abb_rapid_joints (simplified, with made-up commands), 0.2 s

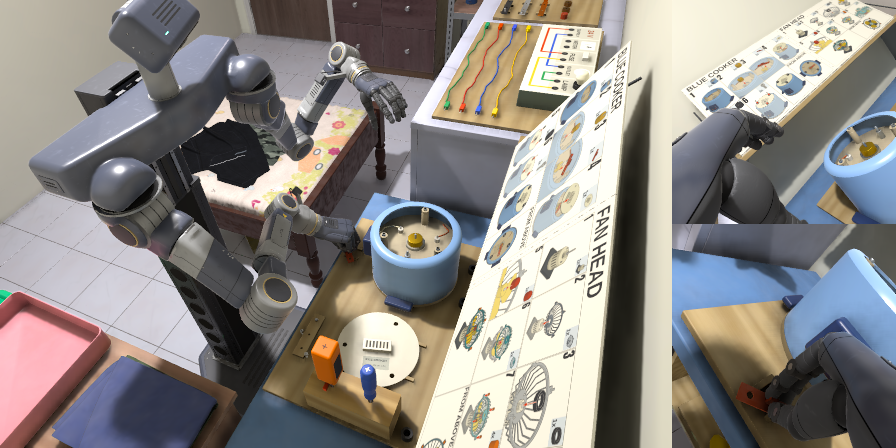R joints -2 59 -109 103 7 -79 92, 331 139 43, 15 9 -98, 85 49 17, 0, tips 15 38 124, 24 51 125, 7 53 125, -10 40 60, -21 41 54. L joints 96 39 -34 111 104 -94 -39, 363 359 313, 50 -36 -79, -64 46 -62, 96, tips 15 12 123, 21 -106 124, 4 -106 125, -13 -107 122, -28 -104 102. Torso joints 591. Base. Camera 758 -603 1003, -37 60 -71, 90 42 -10
T_ROB_R: MoveAbsJ [-2.5,59.0,-108.5,102.6,7.4,-78.8,92.1], v10, fine, tool0;
T_ROB_R: g_MoveTo 0.0;
T_ROB_R: Set_thumb [14.7,38.2,124.5];
T_ROB_R: Set_index [24.5,50.6,125.4];
T_ROB_R: Set_middle [6.9,52.8,125.4];
T_ROB_R: Set_ring [-10.0,40.3,60.2];
T_ROB_R: Set_little [-21.1,40.7,54.2];
T_ROB_L: MoveAbsJ [95.7,38.9,-33.9,110.8,103.8,-93.6,-39.2], v10, fine, tool0;
T_ROB_L: g_MoveTo 96.0;
T_ROB_L: Set_thumb [15.0,12.0,123.1];
T_ROB_L: Set_index [21.1,-105.7,124.2];
T_ROB_L: Set_middle [4.0,-106.2,125.3];
T_ROB_L: Set_ring [-12.5,-106.9,121.5];
T_ROB_L: Set_little [-28.1,-104.4,102.2];
Set_torso [591.1];
Set_base [0.0,0.0,0.0];

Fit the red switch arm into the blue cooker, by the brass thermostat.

T_ROB_R: MoveAbsJ [-2.6,62.0,-105.9,105.7,11.1,-81.3,90.6], v150, fine, tool0;
T_ROB_R: Set_thumb [16.7,51.8,119.8];
T_ROB_R: Set_index [22.5,44.2,122.7];
T_ROB_R: Set_middle [6.2,46.3,122.4];
T_ROB_R: Set_ring [-10.0,41.3,57.1];
T_ROB_R: Set_little [-21.2,40.7,52.2];
T_ROB_L: MoveAbsJ [95.7,38.7,-34.0,110.8,103.7,-93.6,-39.4], v10, fine, tool0;
Set_torso [591.9];
Set_base [-0.1,-0.1,0.0];
